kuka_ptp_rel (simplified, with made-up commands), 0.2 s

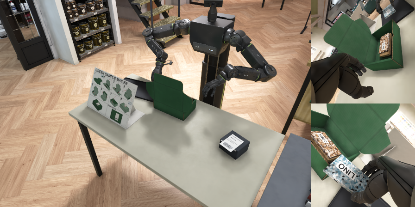R joints 57 66 -82 130 24 -55 65, 460 -186 117, 14 4 -99, 95 28 14, 49, tips 13 9 105, 17 71 105, 3 71 106, -11 71 102, -23 67 92. L joints 4 56 -9 130 58 -60 -11, 447 224 163, 25 -1 -97, -66 73 -18, 35, tips 12 -15 104, 18 -63 105, 3 -63 105, -11 -64 102, -23 -66 92. Torso joints 754. Base. Camera 1535 723 1023, -59 -52 -62, -63 77 -5

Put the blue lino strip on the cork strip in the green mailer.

R: PTP_REL {A1 0.66, A2 -11.52, A3 -0.32, A4 -4.42, A5 -3.60, A6 -8.02, A7 4.14}
R: GRIP(34.4)
L: PTP_REL {A1 -0.14, A2 0.06, A3 0.10, A4 0.15, A5 -0.04, A6 0.02, A7 0.08}
L: GRIP(35.0)
